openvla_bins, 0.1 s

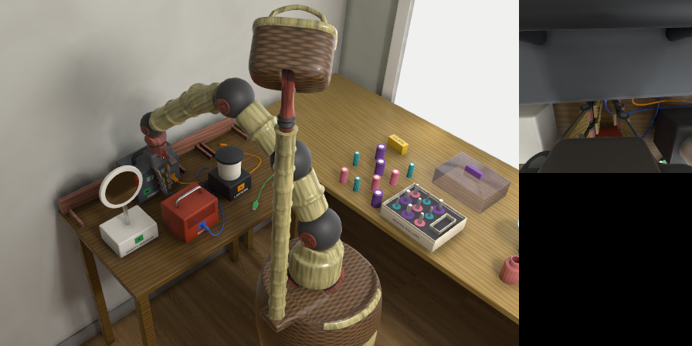R -337 46 2064, 3 73 68, 71 -50 51, 16. Base. Camera 2221, 2 -76 -65

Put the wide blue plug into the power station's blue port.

127 127 128 131 130 126 16 128 128 128
